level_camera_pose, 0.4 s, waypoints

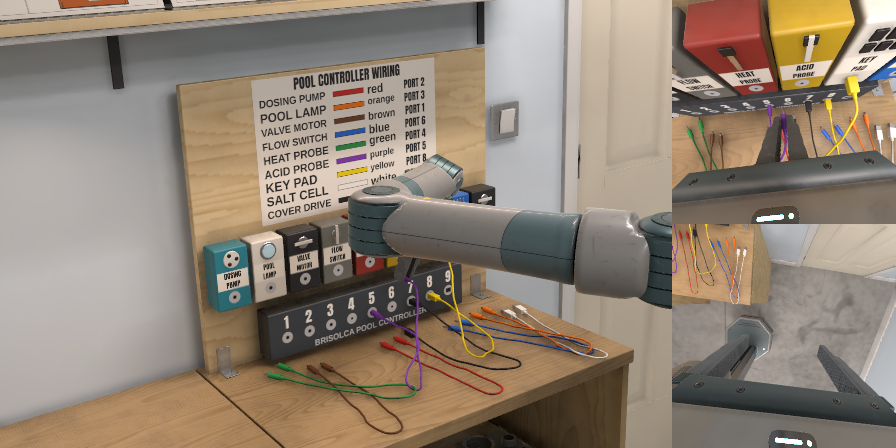R 766 224 1731, 0 100 0, 85 0 53, 128. L 108 632 1730, -27 88 40, 83 0 56, 11. Base. Camera 783, -2 29 96, 100 5 0
R691556683500600500585500553128 L527658683473588540583500556011 B500500500

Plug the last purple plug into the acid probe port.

R692556683500600500585500553128 L532651692474588539583500555000
